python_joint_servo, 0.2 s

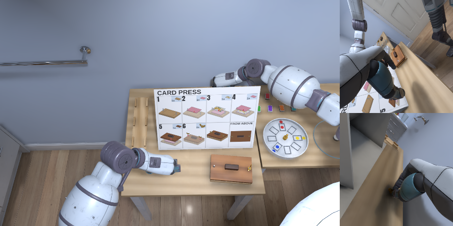R joints 67 34 -72 63 104 -43 -66, 817 -152 825, 17 9 -98, 32 94 14, 0, tips 21 48 153, 25 66 155, 9 55 80. L joints 19 54 -19 128 85 -73 -72, 451 189 977, 33 -13 -94, 31 95 -2, 48, tips 21 -11 153, 22 -105 155, 9 -54 93. Torso joints 555. Base. Camera 86 199 1991, 50 -7 -87, -21 -98 -4
right.servo_j([1.167, 0.596, -1.257, 1.098, 1.810, -0.749, -1.160])
right.gripper.move(0.000)
right.move_thumb(0.021, 0.048, 0.153)
right.move_index(0.025, 0.066, 0.155)
right.move_middle(0.009, 0.055, 0.080)
left.servo_j([0.338, 0.936, -0.327, 2.240, 1.479, -1.282, -1.261])
left.gripper.move(0.048)
left.move_thumb(0.021, -0.011, 0.153)
left.move_index(0.022, -0.105, 0.155)
left.move_middle(0.009, -0.054, 0.093)
torso.move(0.555)
base.move(0.000, 0.000, 0.000)

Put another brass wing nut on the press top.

right.move_thumb(0.022, 0.053, 0.152)
right.move_index(0.026, 0.060, 0.154)
left.move_thumb(0.021, -0.010, 0.153)
left.move_middle(0.009, -0.054, 0.092)
